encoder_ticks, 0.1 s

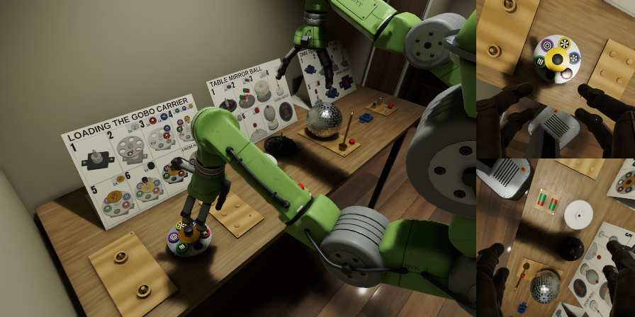R joints -22 68 33 11 122 147 98, 647 37 370, 0 2 -100, 70 71 1, 126, tips 18 -74 147, 18 74 147, -18 74 147, -18 -74 147. L joints 34 -32 83 67 127 139 -134, 406 419 174, 14 9 -99, 69 -73 3, 55, tips 18 35 147, 18 -36 146, -18 -35 146, -18 35 147. Torso joints 796. Base. Camera -61 517 699, 74 -29 -61, -35 -94 2
1797,2824,2426,2175,3433,3719,3159,126,18,-74,147,18,74,147,-18,74,147,-18,-74,147,2439,1683,2995,2806,3494,3626,527,55,18,35,147,18,-36,146,-18,-35,146,-18,35,147,796,0,0,2048

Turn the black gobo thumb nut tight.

1796,2830,2414,2180,3437,3714,3163,126,18,-74,147,18,74,147,-18,74,147,-18,-74,147,2438,1659,2997,2832,3496,3622,530,55,19,35,146,18,-35,146,-18,-35,147,-18,35,147,796,0,0,2048
